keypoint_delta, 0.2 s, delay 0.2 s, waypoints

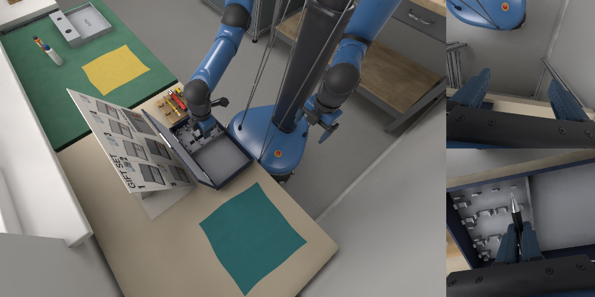R -88 695 416, 0 100 0, 63 0 -78, 12. L 273 613 378, 0 100 0, 63 0 -78, 94. Base. Camera 754, -3 89 45, 100 3 0

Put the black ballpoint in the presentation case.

R499517501507501490493501508 L500500500 B500501500
